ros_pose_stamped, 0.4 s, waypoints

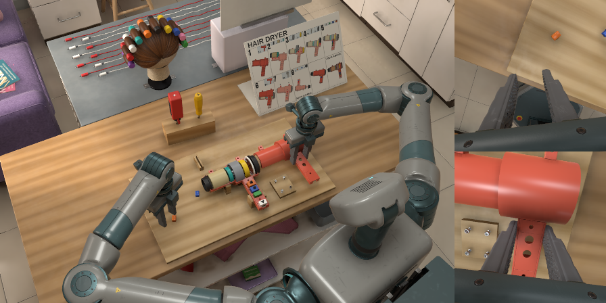R 511 -281 73, 0 0 -100, -19 -98 0, 39. L 539 246 181, 0 0 -100, 35 -94 0, 38. Base. Camera -149 546 1502, 47 -36 -80, -61 -80 0
right_pose: {position: {x: 0.5109, y: -0.2807, z: 0.0728}, orientation: {x: -0.995, y: 0.095, z: -0.002, w: 0.002}}
right_gripper: {position: 0.0391}
left_pose: {position: {x: 0.5386, y: 0.2462, z: 0.1806}, orientation: {x: 0.984, y: 0.176, z: 0.000, w: 0.002}}
left_gripper: {position: 0.0380}
base: {forward: 0.0000, left: 0.0000, turn_left: 0.000}

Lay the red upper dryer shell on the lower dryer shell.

right_pose: {position: {x: 0.5148, y: -0.2493, z: 0.1735}, orientation: {x: -0.996, y: 0.094, z: 0.000, w: 0.002}}
right_gripper: {position: 0.0292}
